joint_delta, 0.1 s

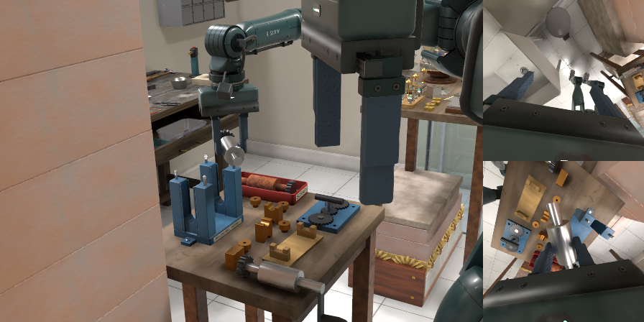R joints 90 56 -92 96 -90 88 125, 484 -299 195, 0 1 -100, 100 7 0, 39. L joints -27 132 33 84 127 -92 17, 455 381 415, 0 0 -100, 0 -100 0, 110. Torso joints 420. Base. Camera 577 769 561, -10 -93 -35, -99 12 -4

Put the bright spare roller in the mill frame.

R504483507427500513709490 L501498499501499500500500
